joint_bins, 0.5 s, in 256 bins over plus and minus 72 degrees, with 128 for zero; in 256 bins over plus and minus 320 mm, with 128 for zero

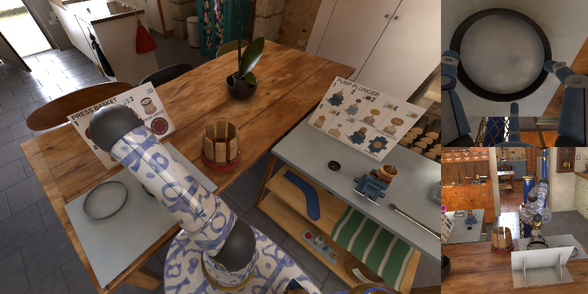R joints -14 47 -25 102 22 37 91, 519 -59 843, -4 -8 -100, -38 -92 9, 134, tips 0 -98 138, 55 31 147, -55 32 147. Torso joints 565. Base. Camera -5 96 1586, 46 -46 -76, -70 -71 0

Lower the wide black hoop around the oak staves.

130 133 131 127 130 124 127 241 128 128 128 128 128 128 128 128 128 128 128 128 128
